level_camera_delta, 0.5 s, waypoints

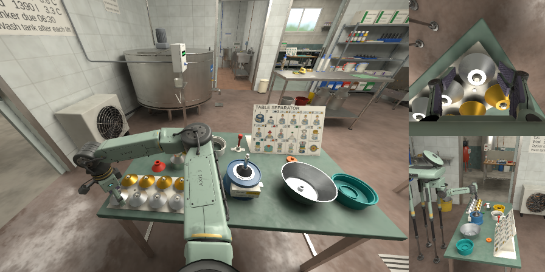R -377 561 333, 0 100 0, -73 0 69, 86. Base. Camera 587, 0 58 81, 100 0 0

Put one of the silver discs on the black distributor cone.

R500500500499501500484 B500500500
